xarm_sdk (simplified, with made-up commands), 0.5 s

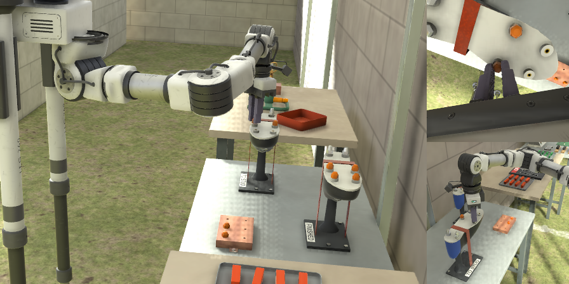R 667 206 914, 0 1 -100, 62 -79 -1, 13. Base. Camera 694 -1419 1390, -8 94 -32, 99 10 5
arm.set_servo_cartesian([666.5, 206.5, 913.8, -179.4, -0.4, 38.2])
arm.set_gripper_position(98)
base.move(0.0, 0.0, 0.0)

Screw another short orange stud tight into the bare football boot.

arm.set_servo_cartesian([667.7, 206.1, 913.7, -179.5, 0.3, -10.9])
arm.set_gripper_position(0)
base.move(0.0, -0.1, 0.0)
